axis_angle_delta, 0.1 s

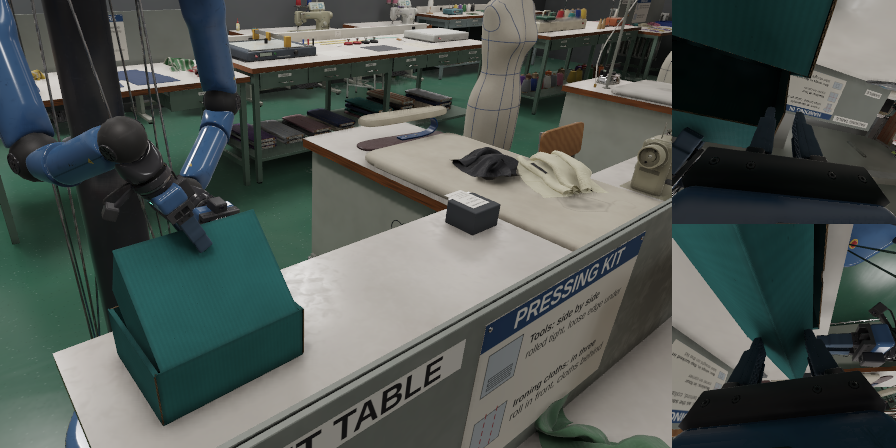R 480 4 254, 7 43 -90, -100 -2 -9, 55. L 405 130 176, 98 11 -15, -12 99 -9, 26. Base. Camera 1297 -301 724, -70 55 -46, 60 80 3

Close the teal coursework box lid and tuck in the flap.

right position: 0.1 0.0 -0.2; rotation: 0.28 0.89 -0.37 0.2; gripper: 5.4
left position: -1.5 2.9 0.2; rotation: 0.04 1.00 0.00 6.7
base: 0.0 0.0 0.0
